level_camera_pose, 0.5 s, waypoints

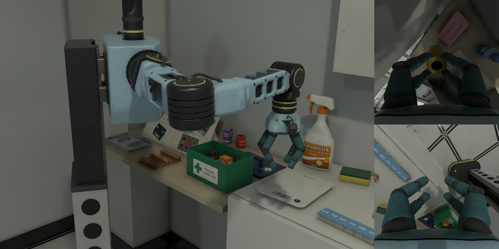R 239 417 987, 0 100 -1, -100 0 -6, 29, tips 19 -23 131, 19 23 131, -19 23 131, -19 -23 131. L -153 557 2025, 3 100 -3, 99 -3 -15, 17, tips 19 16 130, 19 -17 130, -19 -17 130, -19 17 130. Base. Camera 669, 0 31 95, 100 0 0
R560604497500600499400500494029t500500500i500500500m500500500r500500500 L462639756503600497599497485017t500500500i500500500m500500500r500500500 B500500500

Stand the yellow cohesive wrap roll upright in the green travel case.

L459585755505600504597496475001t499488495i500519492m500519492r500480492
